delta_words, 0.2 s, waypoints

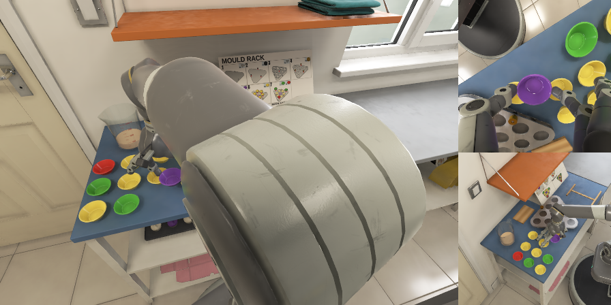R -173 460 412, -4 100 2, -95 -4 31, 66, tips 0 -46 176, 30 115 165, 0 44 178, -30 114 166. Base. Head -31 42. Camera 1300, 0 67 74, 100 0 0

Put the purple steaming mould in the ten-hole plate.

R right 34 up 5 away 37 tipaway 0 close 15t500502500i500496502m500495499r500500499 B500500500 E501500
